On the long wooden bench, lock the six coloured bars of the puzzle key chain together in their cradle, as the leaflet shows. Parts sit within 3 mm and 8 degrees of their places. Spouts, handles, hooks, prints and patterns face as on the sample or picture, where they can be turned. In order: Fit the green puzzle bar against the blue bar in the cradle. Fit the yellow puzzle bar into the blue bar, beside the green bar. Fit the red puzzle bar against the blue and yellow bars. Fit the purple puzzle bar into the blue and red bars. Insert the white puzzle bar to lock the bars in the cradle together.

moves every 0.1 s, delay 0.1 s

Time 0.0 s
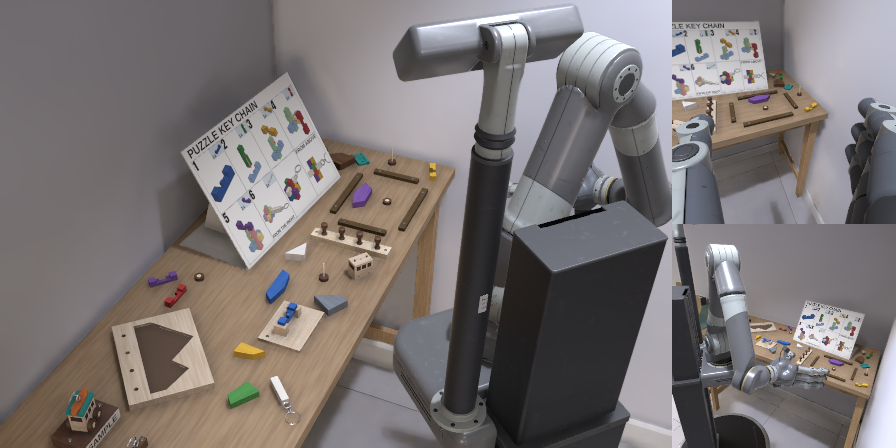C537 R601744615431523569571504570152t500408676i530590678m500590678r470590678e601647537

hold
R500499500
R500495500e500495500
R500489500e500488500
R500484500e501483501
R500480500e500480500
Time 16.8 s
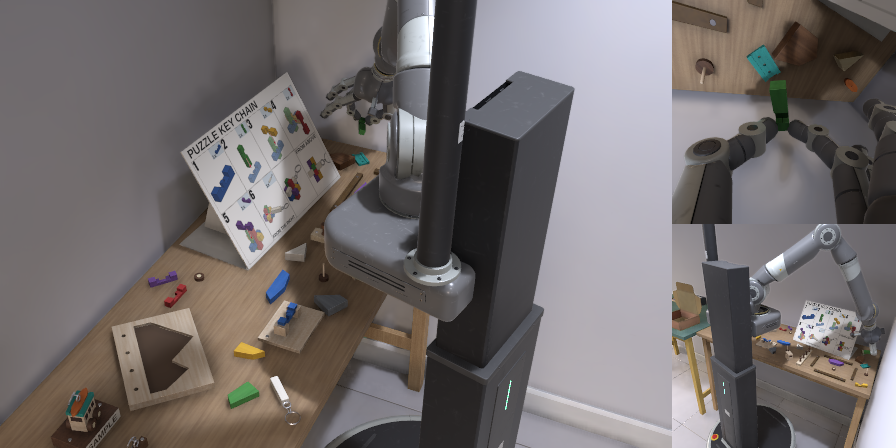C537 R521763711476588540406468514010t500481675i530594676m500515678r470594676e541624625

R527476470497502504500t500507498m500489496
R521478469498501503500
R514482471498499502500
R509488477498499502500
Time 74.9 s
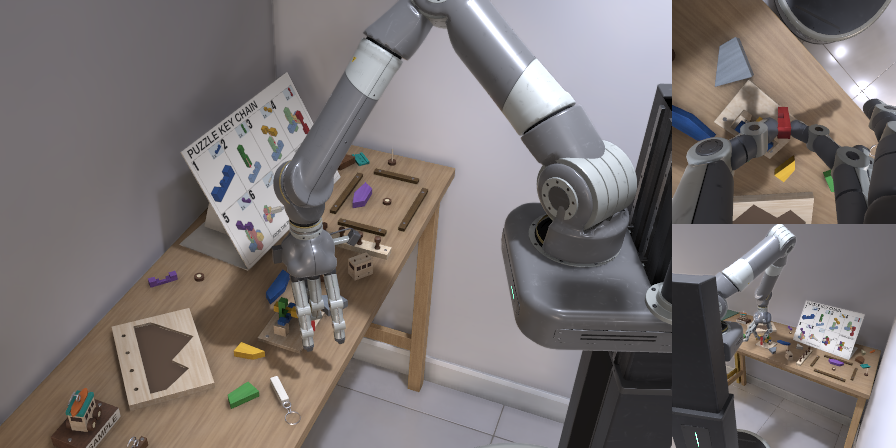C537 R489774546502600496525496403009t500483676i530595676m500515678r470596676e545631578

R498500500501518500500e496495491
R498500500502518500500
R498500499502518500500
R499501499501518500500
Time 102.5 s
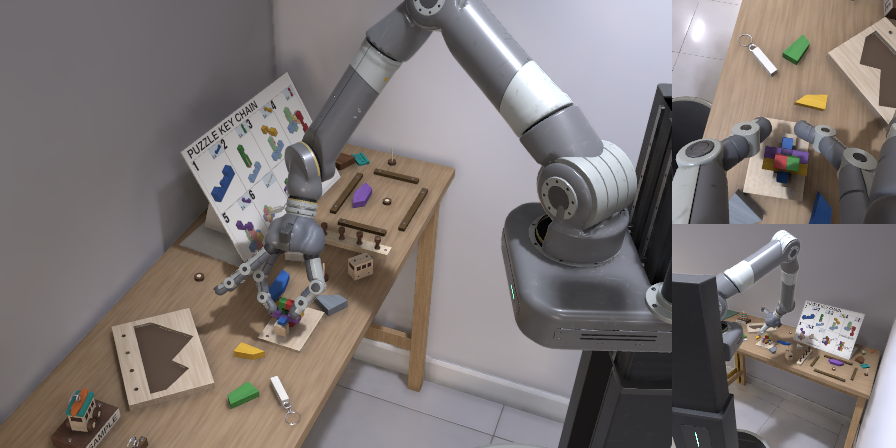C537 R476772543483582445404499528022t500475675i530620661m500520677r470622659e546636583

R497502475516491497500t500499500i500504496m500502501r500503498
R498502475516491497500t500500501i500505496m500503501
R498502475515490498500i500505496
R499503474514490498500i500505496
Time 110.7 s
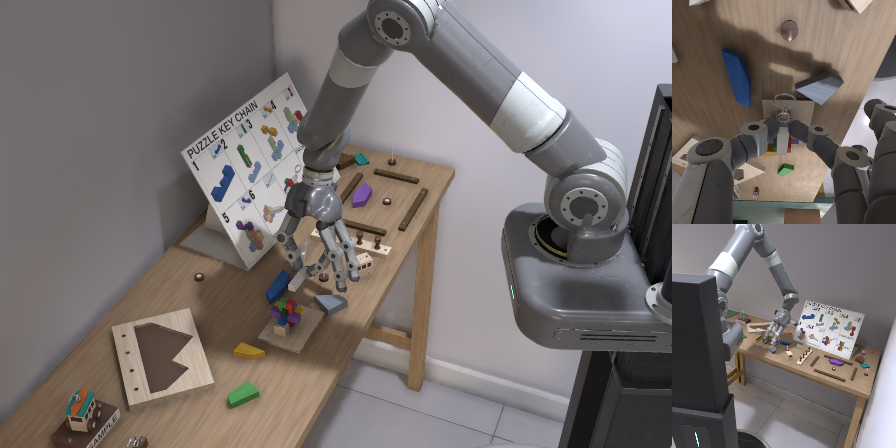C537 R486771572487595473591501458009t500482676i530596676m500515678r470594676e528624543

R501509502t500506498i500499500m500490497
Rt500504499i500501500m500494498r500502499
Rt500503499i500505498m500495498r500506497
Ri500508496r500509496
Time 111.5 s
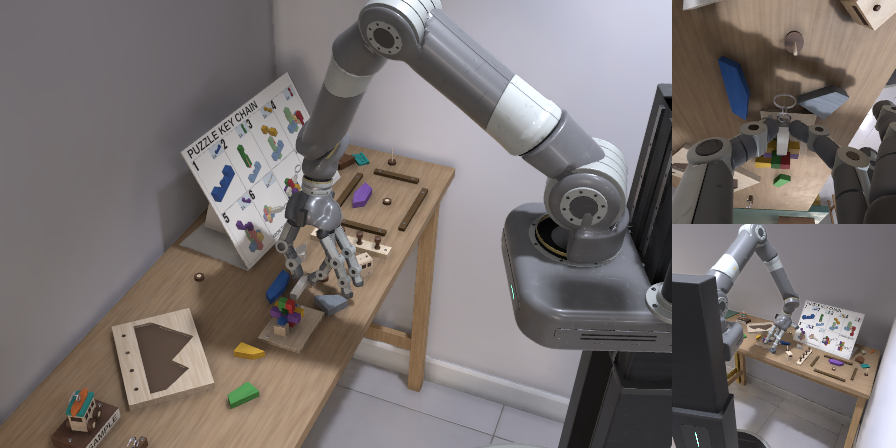C537 R486776573488596474592501460010t500482676i530604672m500515678r470604672e525628544

R497504494
R498501494
R498501493499500500500
R497500492498500501500
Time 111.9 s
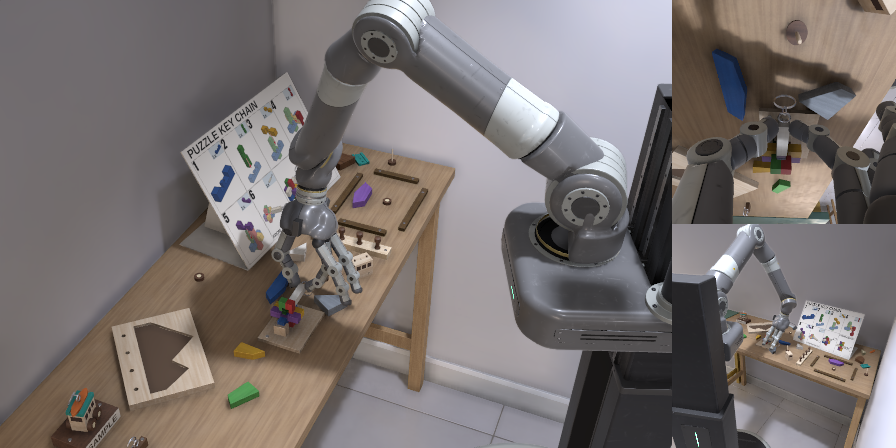C537 R485779570490596476592500461010t500482676i530606671m500515678r470606670e523630542

R496500491498500501500i500501499r500501499
R495500489498500501500
R495501487498500501500
R495500488
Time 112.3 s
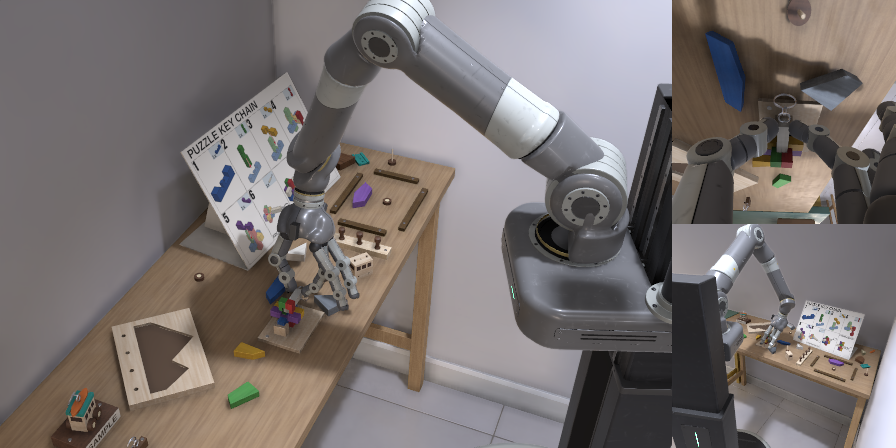C537 R483779566489596473592500461010t500482676i530606670m500515678r470606670e523630542

R495500489
R496500491
R498500494
R499500497
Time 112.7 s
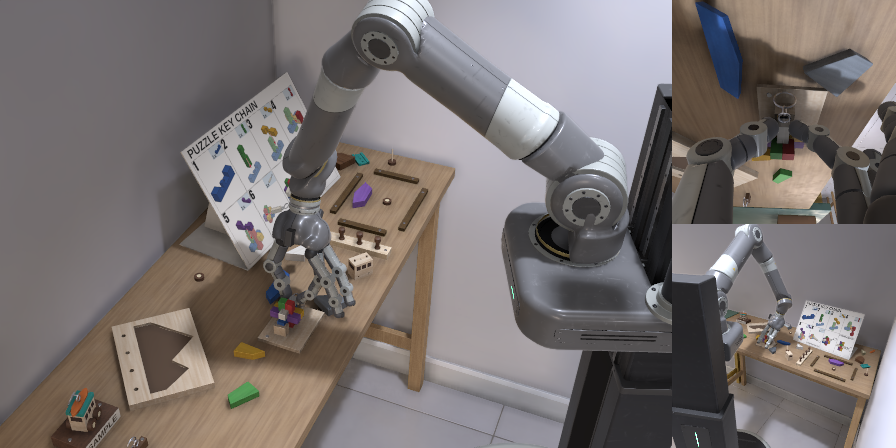C537 R481779561488595472592500461010t500482676i530607670m500515678r470607669e522629540

hold
hold
hold
R500500499t500502499m500497499
Rt500499500m500499500
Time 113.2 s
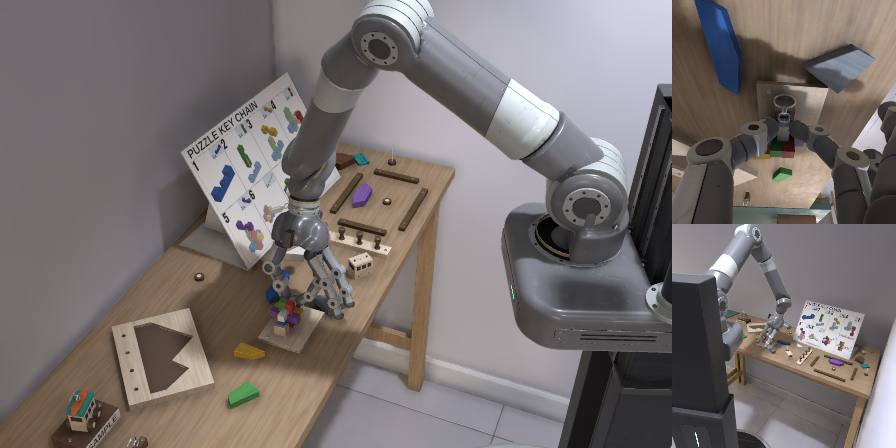C537 R480779560488595472592500461010t500482676i530607670m500515678r470607669e522629539

Rt500498500m500502500
Rt500497500m500503500
Rt500496500m500504500
Rt500493500i500505497m500507500r500505497
Ri500511493r500510494
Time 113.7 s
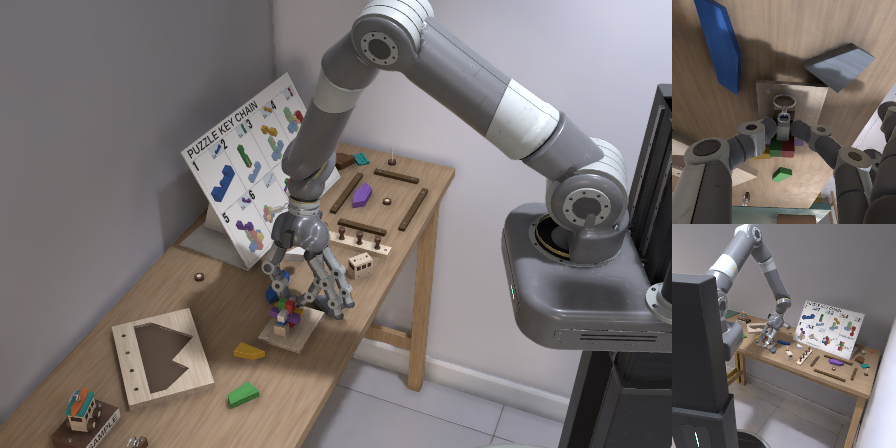C537 R480779560488595472592500461016t500479676i530607670m500518678r470607669e522629539

Ri500512492r500511493
Ri500512491r500510493
R500497501m500501500r500509493
R501491502i500505495
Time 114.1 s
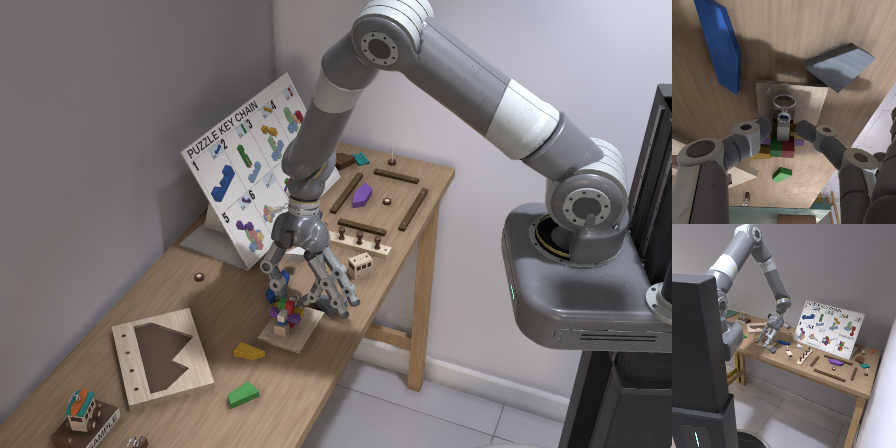C537 R480779560488595472592500461027t500473676i530619662m500524678r470617663e522629539

R502483504i500503497
R503477506r500502498
R505472509
R508467513
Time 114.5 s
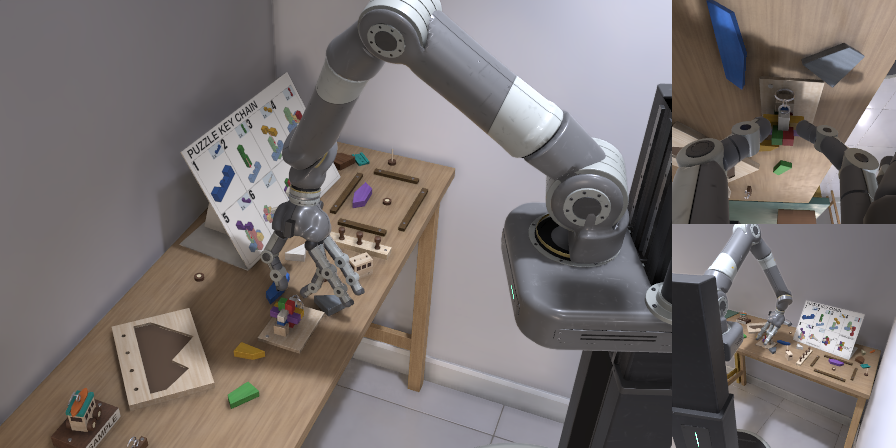C537 R481772562488595472592500461028t500473676i530624657m500524678r470624658e526625538

R510466514
R510470513
R507476511
R505482507
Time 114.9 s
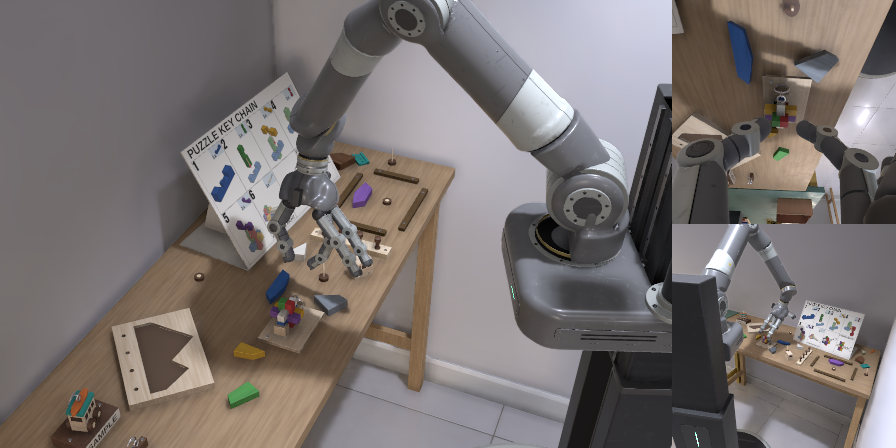C537 R485758567488595472592501461028t500473676i530624657m500524678r470624657e533616537

R503489505
hold
R500500500
hold
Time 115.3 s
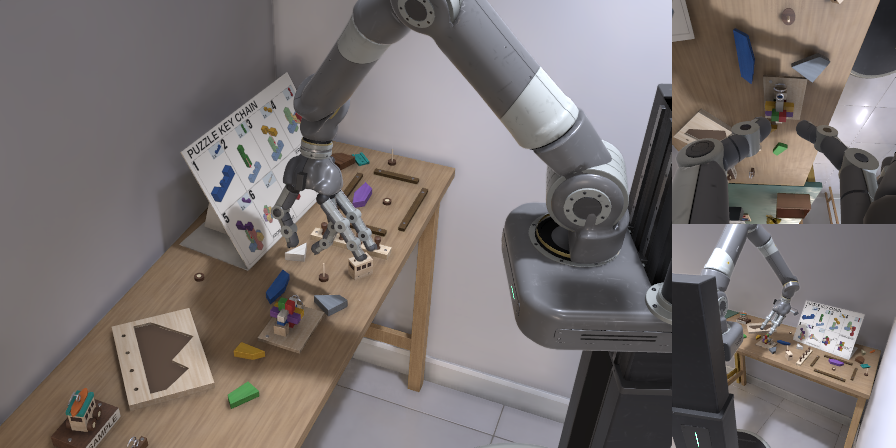C537 R487753569488595472592500461028t500473676i530624657m500524678r470624657e536614537

hold
hold
hold
hold
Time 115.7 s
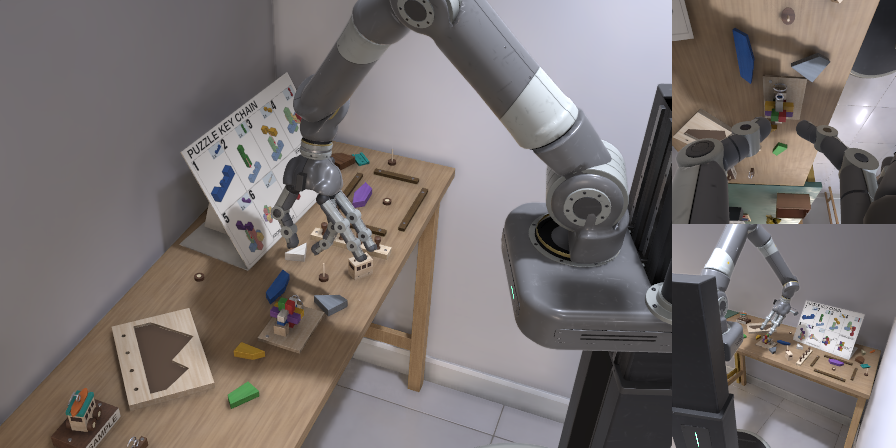C537 R487753569488595472592500461028t500473676i530624657m500524678r470624657e536614537

hold
hold
hold
hold
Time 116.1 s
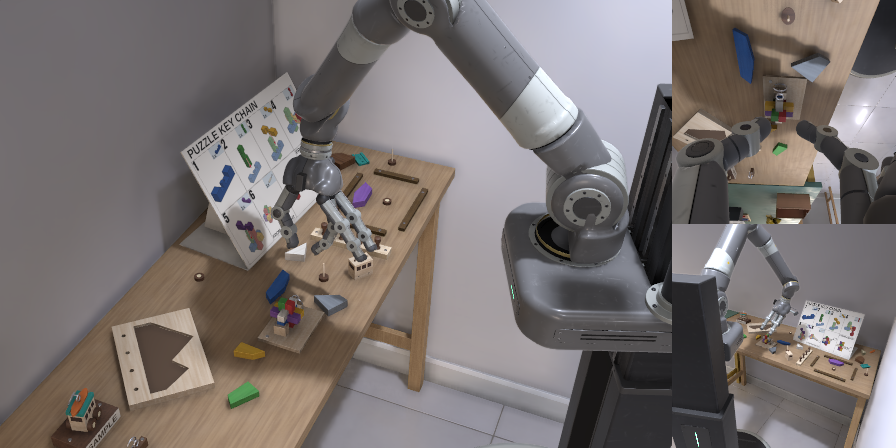C537 R486753569488595472592500461028t500473676i530624657m500524678r470624657e536614537

done
